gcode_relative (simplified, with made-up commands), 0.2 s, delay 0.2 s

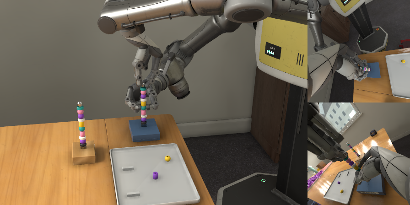R 549 -141 84, 42 87 -28, 90 -44 0, 4, tips 17 36 122, 19 63 124, 7 49 67, -11 46 60. L 547 -145 167, 26 2 -97, 96 8 26, 6, tips 17 -39 134, 25 -61 135, 7 -60 134, -11 -44 62. Base. Camera 1131 807 617, -50 -76 -42, -84 55 0

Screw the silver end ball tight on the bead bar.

T1 G91 G1 X0.0 Y0.0 Z0.0 A0.0 B0.0 C0.0 S0.0
T2 G91 G1 X-0.6 Y0.9 Z0.0 A-0.1 B0.2 C-24.7 S0.0
T2 M100 (ring) 0.0 -1.8 -0.7
